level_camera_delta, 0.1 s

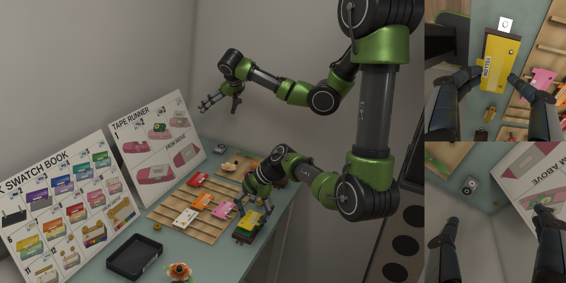R 83 643 1518, -37 90 23, -85 -22 -49, 126, tips 0 -75 146, 12 74 147, -12 74 147. L 200 804 1072, 0 100 0, -94 0 35, 42, tips 0 29 145, 12 -29 146, -12 -31 147. Base. Camera 1675, 4 46 89, 100 -9 0

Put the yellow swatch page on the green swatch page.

R500500500t500500500i500500500m500500500 L500503500500500500485t500490498i500508498m500509499 B500500500
